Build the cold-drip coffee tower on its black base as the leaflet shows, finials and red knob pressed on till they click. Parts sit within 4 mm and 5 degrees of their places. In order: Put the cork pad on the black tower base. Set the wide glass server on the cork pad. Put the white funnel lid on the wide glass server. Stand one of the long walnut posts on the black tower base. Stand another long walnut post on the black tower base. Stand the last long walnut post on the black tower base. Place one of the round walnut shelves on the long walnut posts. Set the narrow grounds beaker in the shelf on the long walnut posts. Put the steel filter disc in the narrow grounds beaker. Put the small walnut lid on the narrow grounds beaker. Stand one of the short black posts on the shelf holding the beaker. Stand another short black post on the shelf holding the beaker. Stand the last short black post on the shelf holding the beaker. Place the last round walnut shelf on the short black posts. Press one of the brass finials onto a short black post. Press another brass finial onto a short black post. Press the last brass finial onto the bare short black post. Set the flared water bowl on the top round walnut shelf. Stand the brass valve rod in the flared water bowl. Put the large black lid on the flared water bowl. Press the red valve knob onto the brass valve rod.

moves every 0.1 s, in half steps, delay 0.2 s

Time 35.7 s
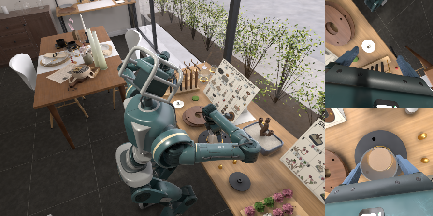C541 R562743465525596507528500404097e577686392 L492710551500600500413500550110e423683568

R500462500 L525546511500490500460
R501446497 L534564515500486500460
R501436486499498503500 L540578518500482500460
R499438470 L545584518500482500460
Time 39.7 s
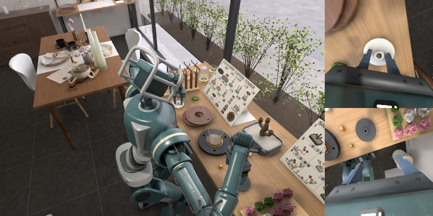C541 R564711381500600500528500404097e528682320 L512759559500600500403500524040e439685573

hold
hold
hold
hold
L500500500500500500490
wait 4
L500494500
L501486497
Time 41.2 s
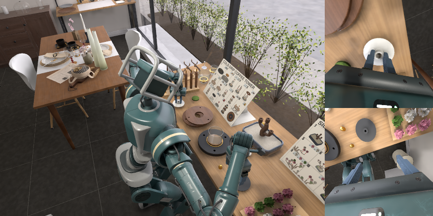C541 R564711381500600500528500404097e528682320 L512754558500600500403500524024e439685573

L535464420e560484507
L537468412e575486506
L538472409e584490502
Re500502500 L538470409497500499500e588486496
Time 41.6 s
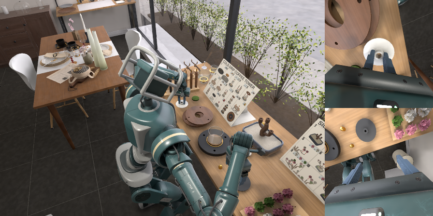C541 R564711381500600500528500404097e528682320 L518746543500600501403500524024e448682574

L538472409e592482487
Re501504502 L538470409
L538468409
L538470409
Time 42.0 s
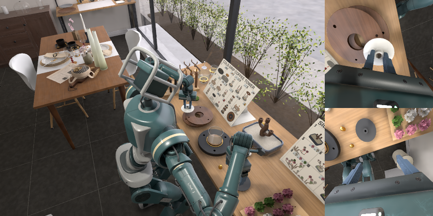C541 R564711381500600500528500404097e528683320 L527740523500600500403500524024e467679574

L538472409
L540468408
L541470410
L538470409
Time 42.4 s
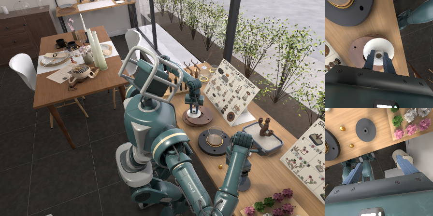C541 R564711381500600500528500404097e528682320 L535733503500600500403500524024e489674566

L538470409
L538470409
L536472415
L533474424
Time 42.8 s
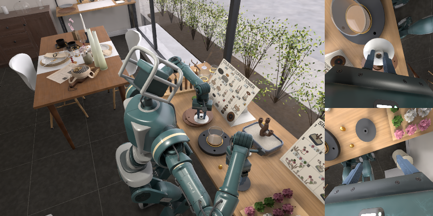C541 R564711381500600500528500404097e528682320 L544727483500600500403500524024e507670553

L525480442
L516488463
L507494484
hold
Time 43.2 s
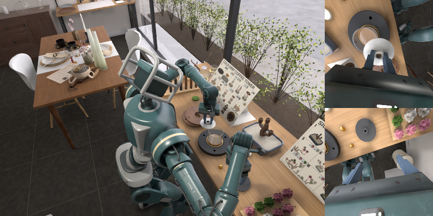C541 R564711380500600500528500404097e528682320 L550722468500600500403500524024e518667539

L500498500
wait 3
L506504499
L512508498
L523514492
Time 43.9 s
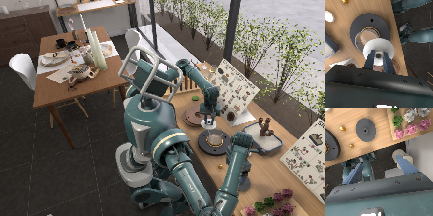C541 R564711381500600500528500404097e528682320 L550721467500600500403500524024e519667537

L531518489
L534522487
L535524489
L527526491
